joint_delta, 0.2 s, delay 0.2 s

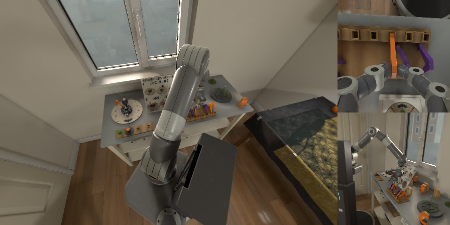R joints 87 42 -2 92 -20 66 -147, 53 -548 101, -6 18 -98, 75 66 7, 1, tips 0 -14 175, 30 107 171, 0 11 177, -30 107 170. Torso joints 788. Base. Head -63 53. Camera -26 90 829, 27 -54 -80, -89 -45 0

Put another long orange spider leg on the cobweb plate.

R492460499499487550491499t500524488i500501499m500464478r500490505 B500500500 E500500
